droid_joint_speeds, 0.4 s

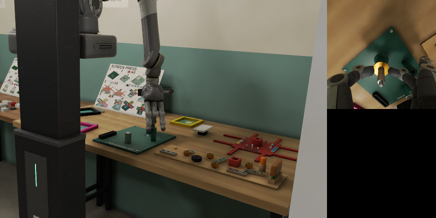R joints -3 58 -19 131 110 21 6, 385 -107 875, 1 0 -100, -71 -71 0, 32, tips 0 -30 158, 30 108 171, 0 26 160, -30 95 176. Torso joints 974. Base. Camera -830 -872 1267, 84 49 -22, 51 -86 5

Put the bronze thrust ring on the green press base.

[0.00, -0.02, 0.00, 0.01, -0.01, -0.01, 0.01, 0.73, 0.000, -0.026, 0.006, 0.000, 0.015, -0.012, 0.000, 0.034, 0.008, 0.000, 0.048, -0.028, 0.000, 0.000, 0.000, 0.000]
